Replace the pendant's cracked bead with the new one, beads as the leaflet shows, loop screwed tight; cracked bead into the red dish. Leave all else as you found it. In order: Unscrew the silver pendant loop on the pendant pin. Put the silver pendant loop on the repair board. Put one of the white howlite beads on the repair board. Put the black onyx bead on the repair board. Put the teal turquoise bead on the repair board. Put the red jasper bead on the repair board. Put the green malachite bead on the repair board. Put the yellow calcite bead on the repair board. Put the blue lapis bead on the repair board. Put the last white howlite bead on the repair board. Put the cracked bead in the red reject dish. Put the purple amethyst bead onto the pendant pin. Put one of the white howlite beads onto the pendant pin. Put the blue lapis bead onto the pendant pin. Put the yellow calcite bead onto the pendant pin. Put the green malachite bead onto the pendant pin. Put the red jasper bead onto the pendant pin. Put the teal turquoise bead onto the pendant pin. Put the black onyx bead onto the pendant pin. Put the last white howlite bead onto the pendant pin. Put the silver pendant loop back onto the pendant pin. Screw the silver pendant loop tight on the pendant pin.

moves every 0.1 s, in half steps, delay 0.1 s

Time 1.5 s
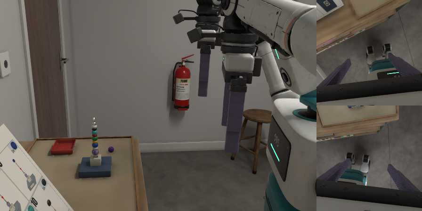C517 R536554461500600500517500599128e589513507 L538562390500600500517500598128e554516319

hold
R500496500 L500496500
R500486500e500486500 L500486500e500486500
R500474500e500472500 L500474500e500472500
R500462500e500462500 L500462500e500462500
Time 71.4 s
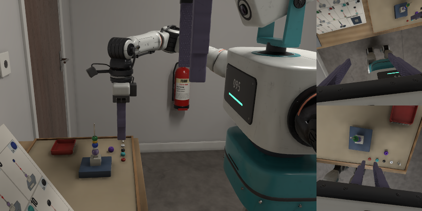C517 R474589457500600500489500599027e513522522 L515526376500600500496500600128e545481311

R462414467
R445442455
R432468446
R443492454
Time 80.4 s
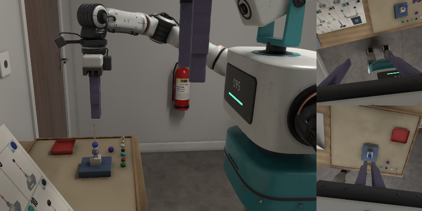C517 R460571442500600500488500599014e504512503 L514526376500600500496500600128e545480311

R564574490e507516524
R549592491e498530518
R534600494e493534513
R521604497
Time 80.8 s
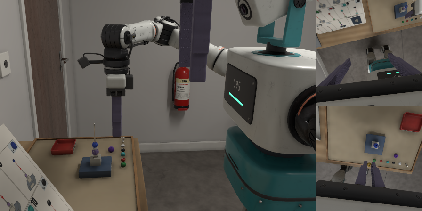C517 R475588440500600500488500599014e505517509 L515526376500600500496500600128e545481311

R513602499
R504586499
R500564498498500500510
R500538500500500500509
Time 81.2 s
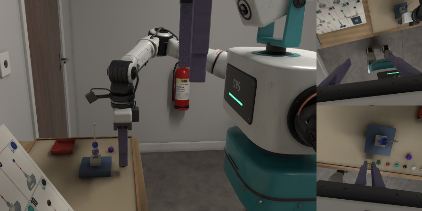C517 R477609440500600500488500599014e502526508 L514526376500600500496500600128e545480311

R500516502
hold
hold
hold
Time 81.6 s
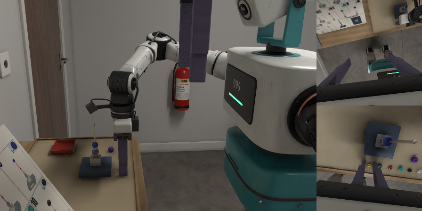C517 R477612440500600500488500599023e501527508 L515526376500600500496500600128e545480311

hold
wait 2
R500482500
R500460500
R500434500
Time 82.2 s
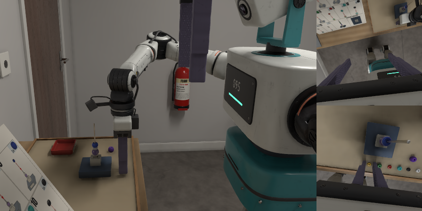C517 R477608440500600500488500599023e502525509 L514526376500600500496500600128e545481311

R498412500500500500504e516454504
R494402501
R487400501
R474404504
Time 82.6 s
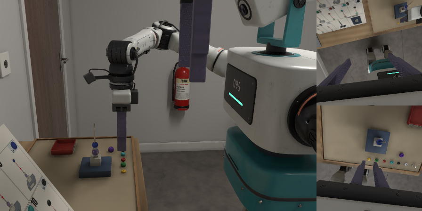C517 R476587440500600500488500599027e505516509 L515526376500600500496500600128e545481311

R459412507
R438436510
R424464511e488490471
R432492511
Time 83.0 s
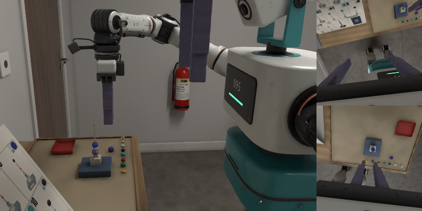C517 R463572442501600500488500599027e504512504 L515526376500600500496500600128e545480311

R453504508
R476508505
hold
hold
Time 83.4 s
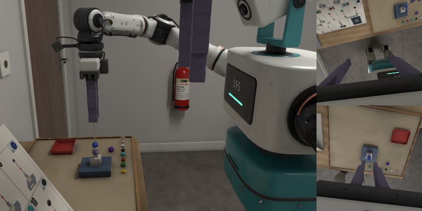C517 R457573443500600500488500599027e503513502 L515526376500600500496500600128e545480311

hold
R498514500
R500534498
R500558500
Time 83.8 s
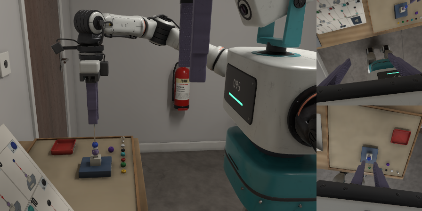C517 R457577443500600500488500599027e502514502 L515526376500600500496500600128e545481311

R500574500
R500570500
R500554500
R500532500e500504502
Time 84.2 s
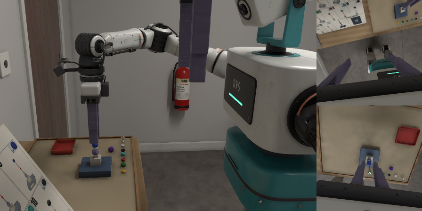C517 R457591443500600500488500599027e500521503 L514526376500600500496500600128e545481311

R500514500e502498502
hold
hold
hold
R500500500500500500487
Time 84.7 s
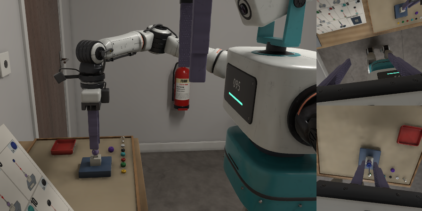C517 R457593443500600500488500599027e501521503 L515526376500600500496500600128e545480311

hold
hold
hold
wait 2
R500492500
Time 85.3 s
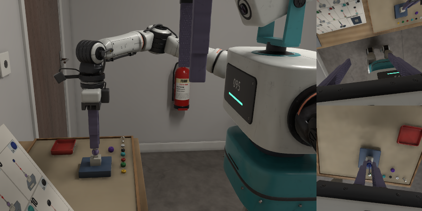C517 R457593443500600500488500599017e501521503 L515526376500600500496500600128e545480311

R500478500
R500458500
R500436500
R500426500
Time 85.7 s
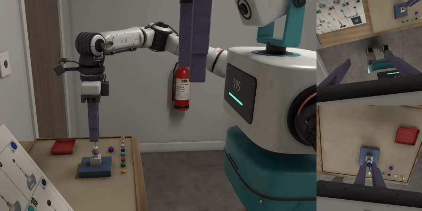C517 R456584443500600500488500599017e502517503 L514526376500600500496500600128e545480311

R500428498
R502442498
R504458499
R516476491
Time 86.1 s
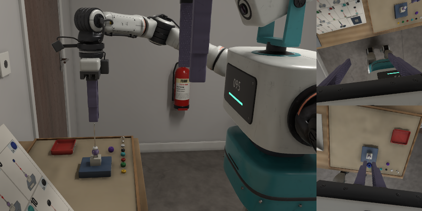C517 R457571443500600500488500599017e503512502 L515526376500600500496500600128e545480311

R538496478e508486502
R555518467
R561540465
R557560468
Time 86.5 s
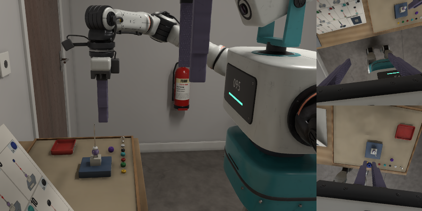C517 R468574436500600500488499599017e504511502 L515526376500600500496500600128e545480311

R549572472
R540578476
R528584484e488526497
R519588490e488528497
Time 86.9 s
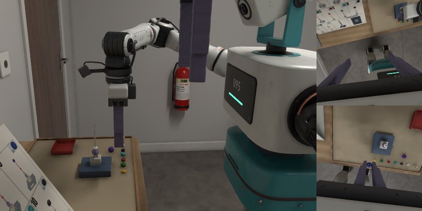C517 R477592431500600501488499599017e501517502 L515526376500600500496500600128e545480311

R510590494e486536497
R505582497
R502564498
R500540500500500502510
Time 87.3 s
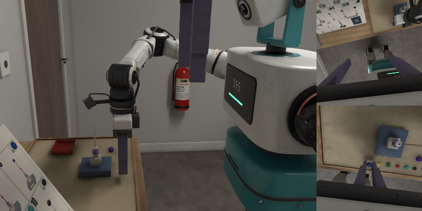C517 R478609430500600500488500599017e498524500 L514526376500600500496500600128e545480311

R500520500
R500506500
R500502500
hold
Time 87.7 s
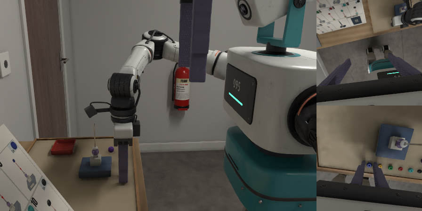C517 R478612430499600500489500599027e498526500 L515526376500600500496500600128e545480311

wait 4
R500480500
R500458500
R500430500
R496408501500500498496e515456506
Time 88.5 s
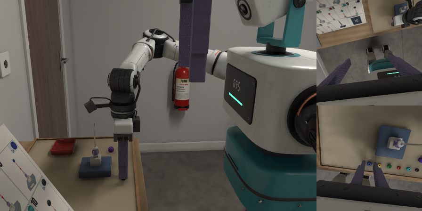C517 R478606431499600500488500599027e499522501 L515526376500600500496500600128e545480311

R490398506e519452506
R483398511500500500500e519458504
R469404520e516468504
R453416528e510476500
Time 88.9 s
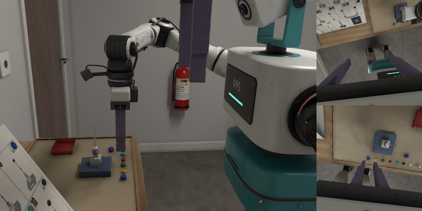C517 R476586432499600500488500599027e502514502 L515526376500600500496500600128e545481311

R434444536e504488499
R423470542
R436494537
R457506527
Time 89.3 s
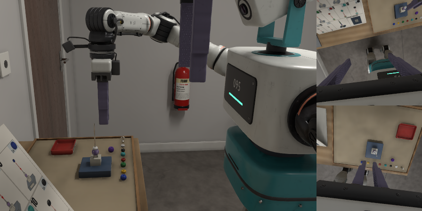C517 R461572440500600499488501599023e503512502 L514526376500600500496500600128e545480311

R476506513
hold
hold
hold
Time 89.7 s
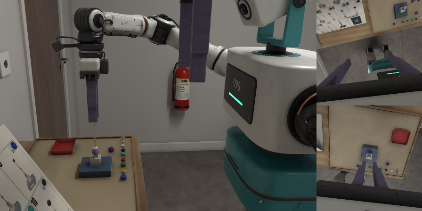C517 R457573443500600500488500599023e503513502 L515526376500600500496500600128e545480311

R500518500
R500540500
R500566500
R500582500
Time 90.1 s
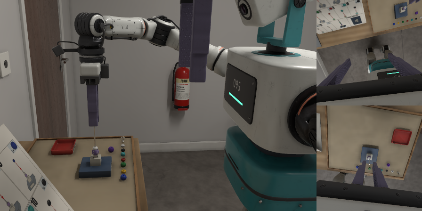C517 R456579443499600500488500599023e502517503 L515526376500600500496500600128e545480311

R500576500e493526505
R500560500
R500534500
R500514500
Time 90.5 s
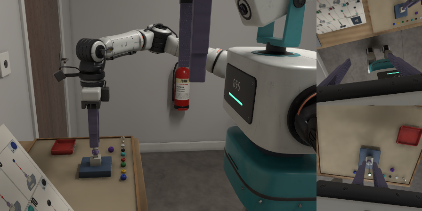C517 R457594443500600500488500599023e500522504 L515526376500600500496500600128e545480311

R500504500
hold
R500500500500500500488
hold
hold
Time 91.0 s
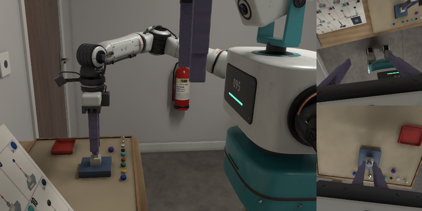C517 R457595443500600500488500599023e500522504 L515526376500600500496500600128e545480311

hold
hold
hold
R500496500
R500484500
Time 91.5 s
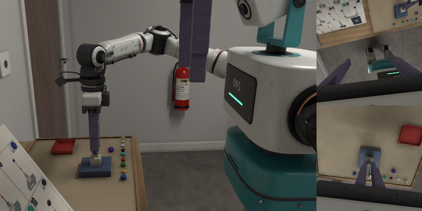C517 R457595443500600500488500599014e500522504 L515526376500600500496500600128e545480311

R500466500
R500442500
R500422500
R500418500
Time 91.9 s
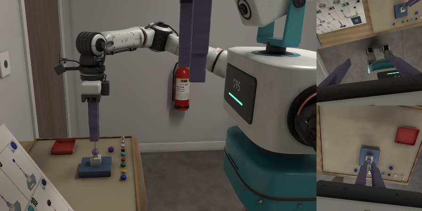C517 R457583443499600500489500599014e502517503 L515526376500600500496500600128e545480311

R502428500
R502446498
R506466493e505478489
R524488477
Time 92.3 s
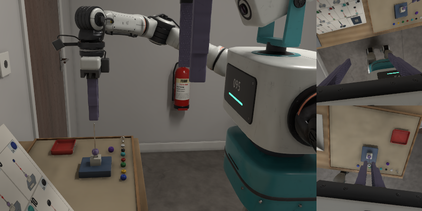C517 R457570442500600500488500599014e503512501 L514526376500600500496500600128e545480311

R544506461
R555526449
R558544444
R555562447
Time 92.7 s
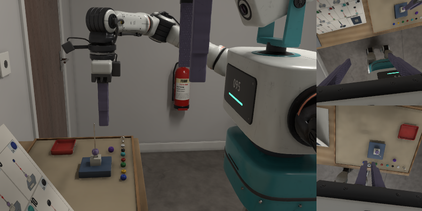C517 R469576432499600500488500599014e502511499 L515526376500600500496500600128e545480311

R550570454
R541580462e484520482
R531586470e484524482
R521592480e483536486
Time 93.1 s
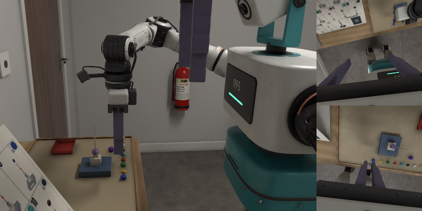C517 R478593423499600501488499599014e498516494 L515526376500600500496500600128e545480311

R510592490e484542490
R505578495e487536493
R502558498498500500509e491528496
R500532500
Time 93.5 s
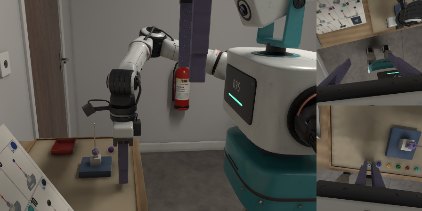C517 R479611421500600500488500599014e495524492 L515525376500600500496500600128e545480311

R498514500
hold
R500500500
hold
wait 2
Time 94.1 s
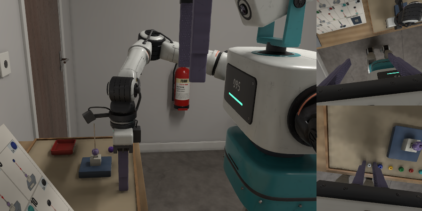C517 R479612421500600500489500599023e495525492 L515526376500600500496500600128e545480311

hold
R500484500
R500464502
R500440502
R498420502500500500504
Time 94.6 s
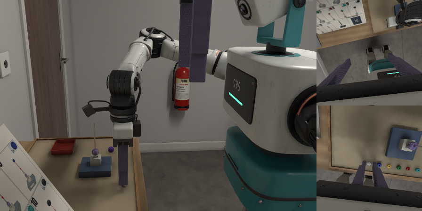C517 R479605422500600500489500599023e496521493 L514526376500600500496500600128e545480311

R492408506
R487408513e519458508
R479412522
R466420531
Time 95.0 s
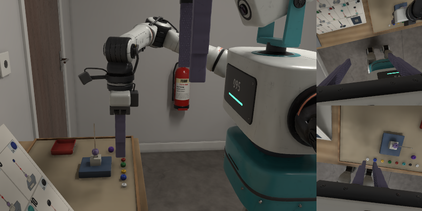C517 R476584425499600499489501599027e500513496 L515526376500600500496500600128e545481311

R453434543
R445450553
R438470558
R438488558502500500500
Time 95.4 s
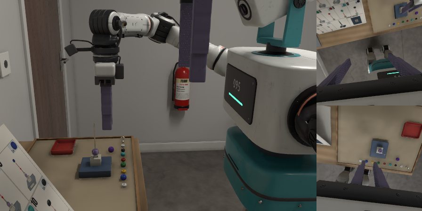C517 R464572436500600499488501599027e503512500 L515526376500600500496500600128e545481311

R450500546
R469506530
R484504515
hold
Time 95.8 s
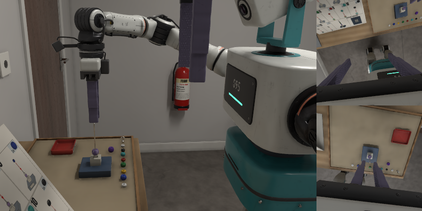C517 R457573443500600500488500599027e503514502 L514526376500600500496500600128e545481311

R500500500
hold
R500504500e502494498
R500522500
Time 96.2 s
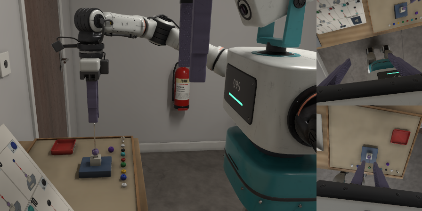C517 R457573443500600500489500599027e503513502 L514526376500600500496500600128e545481311

R500544498
R500574500
R500592500
R500588500
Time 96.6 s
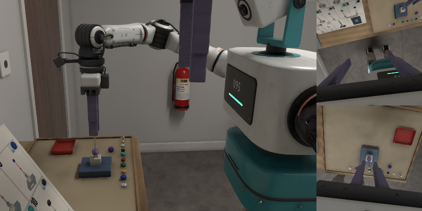C517 R457588443500600500489500599027e501519503 L515526376500600500496500600128e545481311

R500570500
R500540500e497514503
R500516500
hold
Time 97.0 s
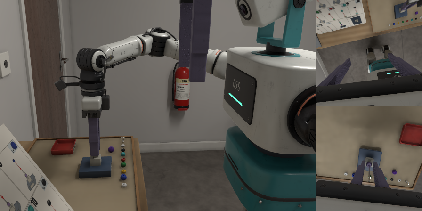C517 R457598443500600500489500599027e500523504 L515525376500600500496500600128e545480311

hold
R500500500500500500489
hold
hold
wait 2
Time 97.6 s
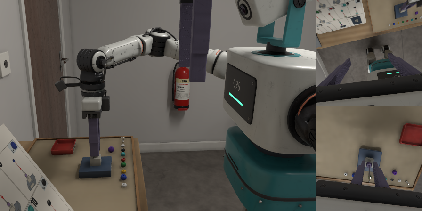C517 R457599443500600500489500599019e500524504 L515526376500600500496500600128e545480311

hold
R500496500
R500480500
R500460500
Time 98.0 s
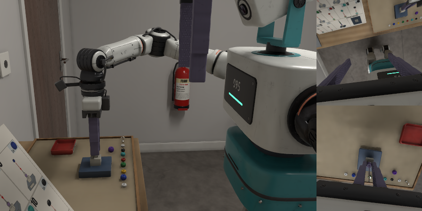C517 R457597443500600500489500599019e500523504 L514526376500600500496500600128e545480311

R500432500
R500412500
R500410500e510458490
R500420500e511460488
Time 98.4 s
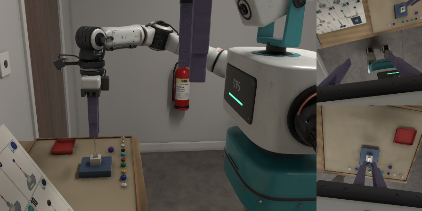C517 R457579443500600500489500599019e502515503 L515526376500600500496500600128e545480311

R500442502
R495464505
R479486520500504500500
R463502537500508500500
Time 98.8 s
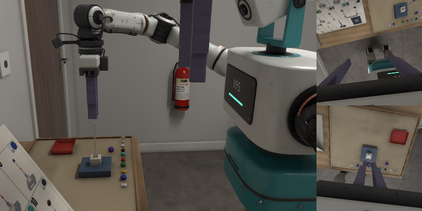C517 R456570444500600500489500599019e503512502 L515526376500600500496500600128e545481311

R449520552500510500500
R439532560500508500500
R437540559500508500500
R440544558502510500500
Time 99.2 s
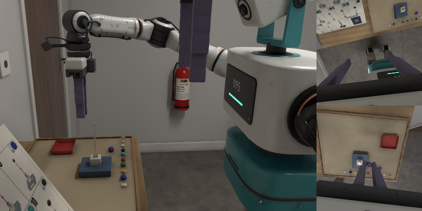C517 R442576457500600499496501600019e501517503 L514526376500600500496500600128e545481311

R442548556502510502500
R444552555502508502500
R447558553502508502500
R450564546500508502500
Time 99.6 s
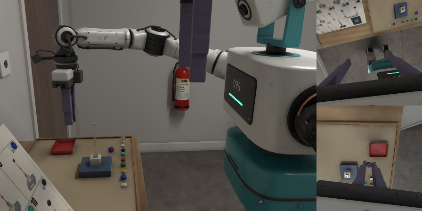C517 R430588470500600500503500600019e498524500 L515526376500600500496500600128e545481311

R459572538500510502500
R469574530502510500500
R484560517
R493540505
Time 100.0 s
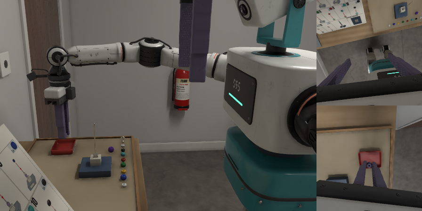C517 R423603476501600500509500600019e495533496 L514526376500600500496500600128e545481311

R498518502
R500504500500500502500
hold
hold
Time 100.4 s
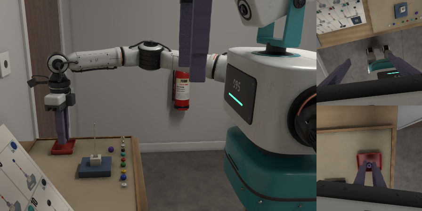C517 R423606477500600500509500600019e495534497 L515526376500600500496500600128e545481311

R500516498
R500530498500500500508
R500524500
R498510500
